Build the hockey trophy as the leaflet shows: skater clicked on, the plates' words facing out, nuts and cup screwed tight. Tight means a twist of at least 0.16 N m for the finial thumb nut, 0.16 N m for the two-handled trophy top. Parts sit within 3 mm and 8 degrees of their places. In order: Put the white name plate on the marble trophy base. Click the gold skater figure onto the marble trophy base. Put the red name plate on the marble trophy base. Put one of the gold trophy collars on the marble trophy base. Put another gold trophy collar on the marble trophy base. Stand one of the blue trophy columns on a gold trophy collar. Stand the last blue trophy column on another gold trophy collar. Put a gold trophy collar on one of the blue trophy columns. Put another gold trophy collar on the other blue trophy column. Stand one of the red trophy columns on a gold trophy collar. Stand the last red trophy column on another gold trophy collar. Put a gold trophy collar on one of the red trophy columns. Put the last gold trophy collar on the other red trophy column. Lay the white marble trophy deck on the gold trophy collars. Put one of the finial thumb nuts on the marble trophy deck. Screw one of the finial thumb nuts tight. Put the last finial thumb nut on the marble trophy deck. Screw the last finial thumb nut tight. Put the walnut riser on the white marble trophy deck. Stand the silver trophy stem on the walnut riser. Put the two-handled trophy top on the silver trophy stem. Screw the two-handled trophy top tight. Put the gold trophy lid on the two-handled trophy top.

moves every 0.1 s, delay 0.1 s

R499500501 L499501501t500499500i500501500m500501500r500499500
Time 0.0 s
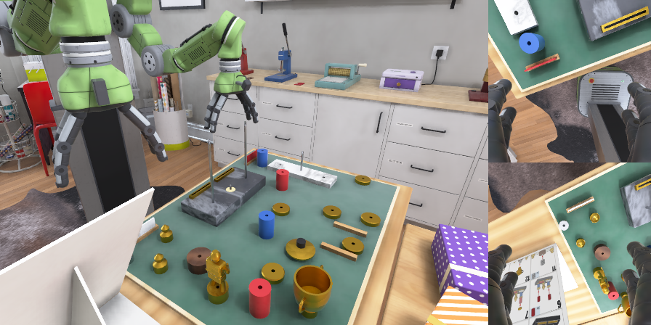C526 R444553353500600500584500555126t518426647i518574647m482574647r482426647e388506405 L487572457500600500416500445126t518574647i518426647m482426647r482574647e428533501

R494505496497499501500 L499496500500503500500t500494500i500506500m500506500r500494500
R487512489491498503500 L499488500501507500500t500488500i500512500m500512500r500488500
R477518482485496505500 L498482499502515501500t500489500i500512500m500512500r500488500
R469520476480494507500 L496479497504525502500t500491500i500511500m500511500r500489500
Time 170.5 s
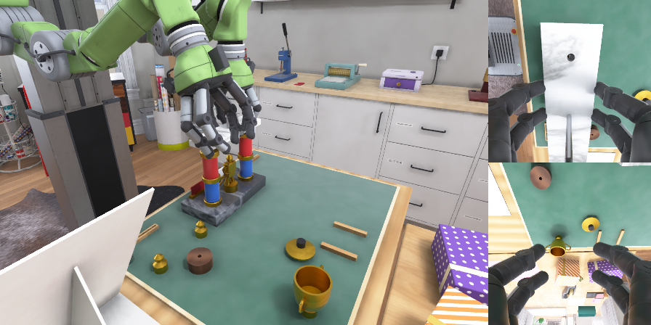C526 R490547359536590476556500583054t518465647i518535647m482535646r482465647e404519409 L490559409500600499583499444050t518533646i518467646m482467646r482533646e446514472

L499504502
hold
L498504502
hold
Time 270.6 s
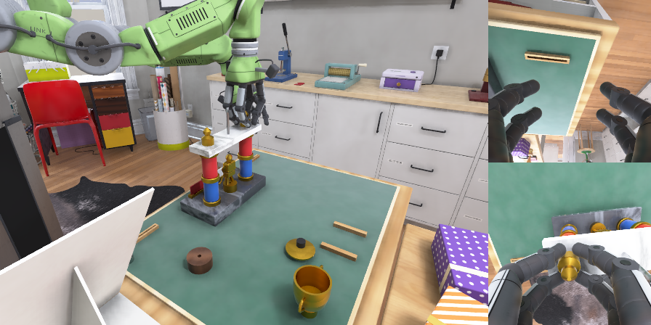C526 R497558420500600499435500424005t518490647i518510647m482511647r482488647e425515400 L506581471538590480547500588068t518542646i518458646m482458647r482542646e404518482

R498501499500546500500t500503500i500497500m500498500r500501500
R498501499500553500500t500503498i500495497m500495497r500505497
R498500499500556500500t500506496i500491494m500490494r500509495
R499501499500556500500t500508495i500487493m500487493r500512494
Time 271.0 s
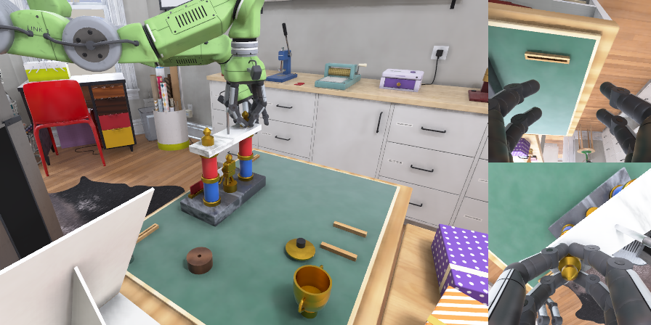C526 R497558420500600499402500478000t518492647i518506647m482509647r482492646e424513400 L506581471538590480547500588068t518542646i518458646m482458647r482542646e404518482

R499500499500556500500
R498499499500557500500
R499499499500557500500t500508497e501493500
R499499499500557500500
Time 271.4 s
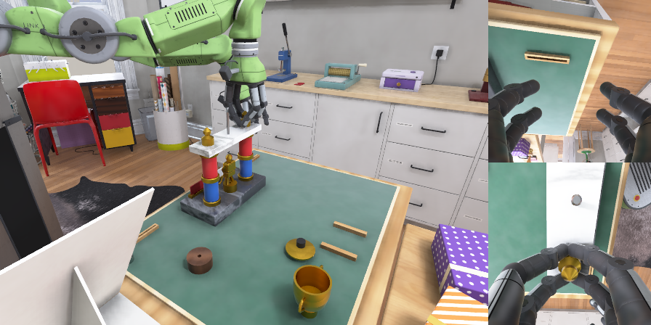C526 R497558420499600500419500559000t518493646i518505646m482507645r482494645e424509400 L506581471538590480547500588068t518542646i518458646m482458647r482542646e404518482

R499499499500556499500
R499500499500556499500m500489495
R498500499500556500500
R499500499501557500500
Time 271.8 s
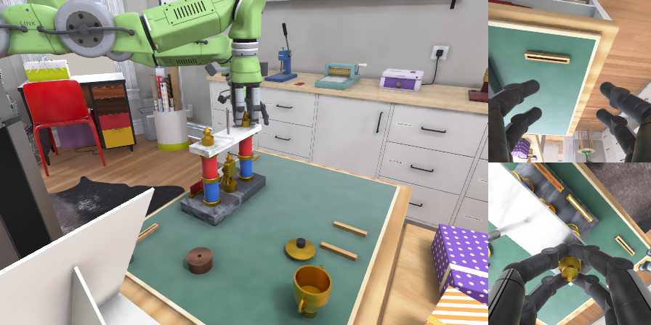C526 R497558420500600500492500600000t519493646i518505646m482507645r482494645e423506400 L506581471538590480547500588068t518542646i518458646m482458647r482542646e404518482

R499500499500556500500
R498499499500556500500
R498500499500557500500e500492499
R499500499500557499500
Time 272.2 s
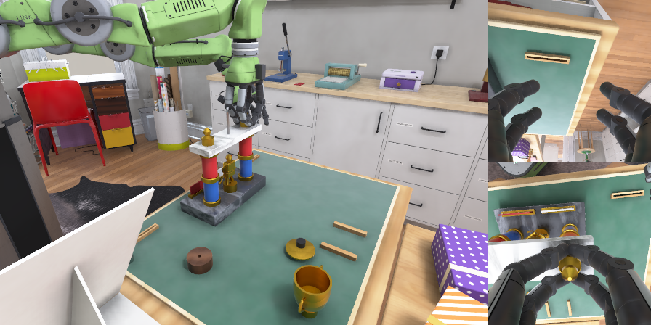C526 R497558420499600500570500572000t519493646i518505646m482507645r482494645e423501399 L506581471538590480547500588068t518542646i518458646m482458647r482542646e404518482

R498500499500556499500
R498500499500556500500
R499500499500556500500
R499500499500556500500
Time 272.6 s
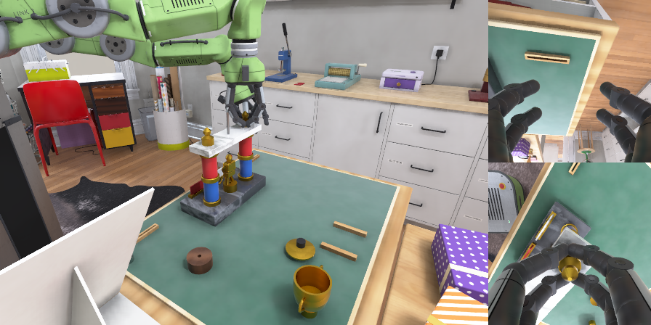C526 R497558420500600500600500494000t519493646i518505646m482507645r482494645e422497399 L506581471538590480547500588068t518542646i518458646m482458647r482542646e404518482

R498500499500557500500
R498500499500556499500
R498500499500556499500
R498500499500556500500
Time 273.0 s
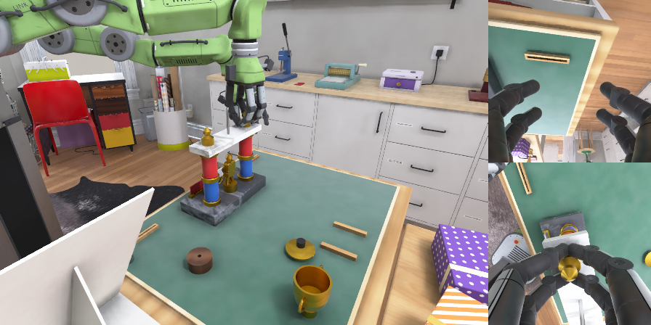C526 R497559420500600500561500421000t519493646i518505646m482506645r482494645e422494399 L506581471538590480547500588068t518542646i518458646m482458647r482542646e404518482

R498500499500557500500
R498500499500553500500
R498500499500533500500
hold
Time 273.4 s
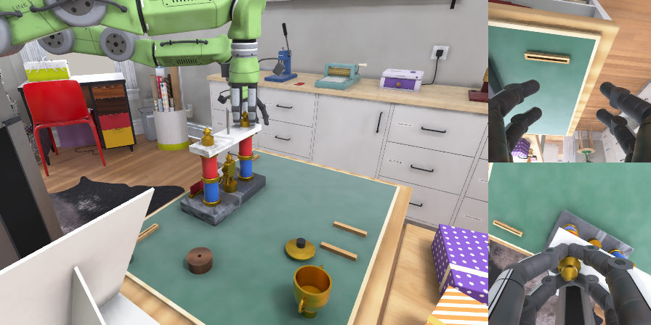C526 R497559420500600500482500402000t519493646i518505646m482506645r482494645e422494399 L506581471538590480547500588068t518542646i518458646m482458647r482542646e404518482

hold
R499500499500500500500
hold
hold
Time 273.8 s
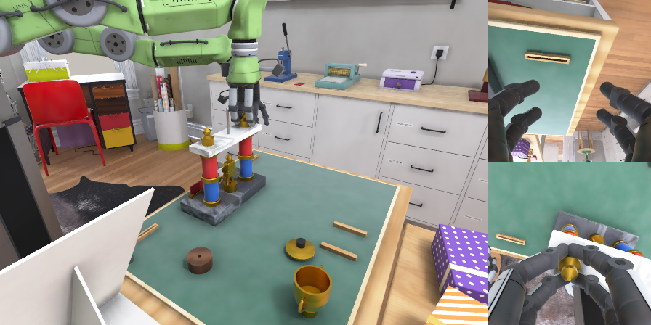C526 R497559420500600500472500404000t519493646i518505646m482506645r482494645e422494399 L506581471538590480547500588068t518542646i518458646m482458647r482542646e404518482

hold
Re501524500
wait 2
R498500499500499500500t500507496i500491495m500491496r500508496
R498500499500495500500t500500499i500499498m500498499r500501499
R498500499500482500500t500493500i500509500m500507501r500492501
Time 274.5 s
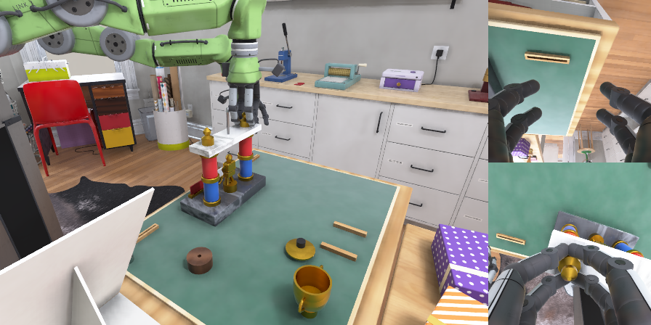C526 R497559420500600500474500403000t519493646i518505646m482506645r482494645e422494400 L506581471538590480547500588068t518542646i518458646m482458647r482542646e404518482

R498500499500467500500t500490500i500512501m500510501r500490501
R499500500500455500500t500491501i500512502m500512502r500490502
R499500500500447500500m500507501r500493501
R499500500501444500500i500502500m500502500r500497500
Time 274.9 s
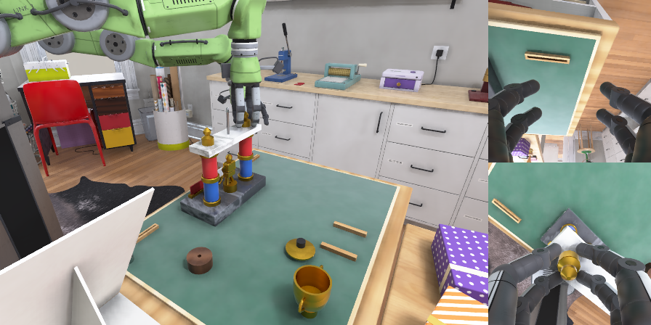C526 R497558420500600499528499404017t519483646i518516647m482516646r482484647e422496400 L506581471538590480547500588068t518542646i518458646m482458647r482542646e404518482

R498501499501443500500
R498501499500443500500r500501500
R498501499500444500500
R498501500500444500500t500501500
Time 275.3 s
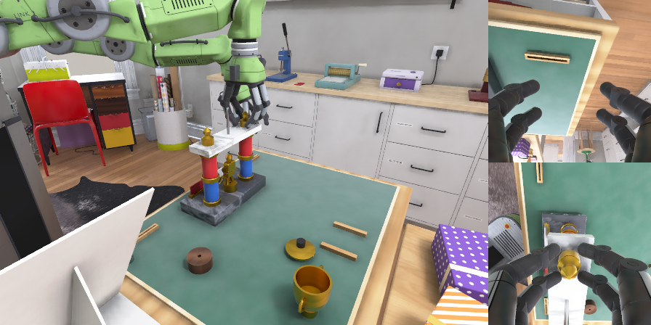C526 R497558420500600500591500459019t519482647i518517646m482517646r482483646e422499399 L506581471538590480547500588068t518542646i518458646m482458647r482542646e404518482

R499500500500444500500
R499500500500443500500
R499500500500443500500
R498501499500444500500
